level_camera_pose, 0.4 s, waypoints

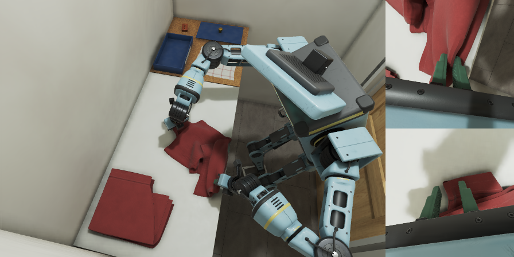R -87 1019 641, -15 96 25, 85 -1 53, 33. L 116 1013 345, -41 84 34, 85 49 -19, 12. Base. Camera 1059, 0 85 52, 100 0 0
R478755410485596525585499553033 L529753336459584534585549481012 B500500500

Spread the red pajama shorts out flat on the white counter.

R478758411 L529753336459585534585549481006
